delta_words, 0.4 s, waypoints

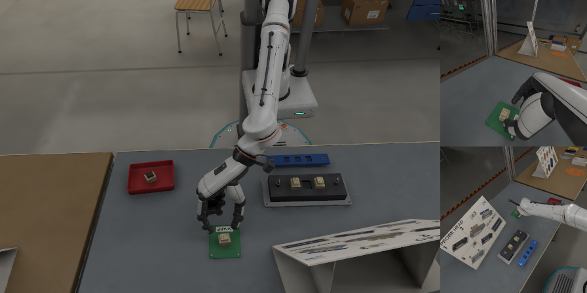R -22 779 394, 8 88 -46, -99 1 -15, 27, tips 21 33 176, 22 101 178, 9 61 105, -14 57 94, -30 56 84. Base. Camera 840, -3 75 66, 100 4 0

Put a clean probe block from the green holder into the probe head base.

R right 3 down 27 near 16 tipaway 0 close 1t500500500i500499500m500500500r500500500l500500499 B500500500
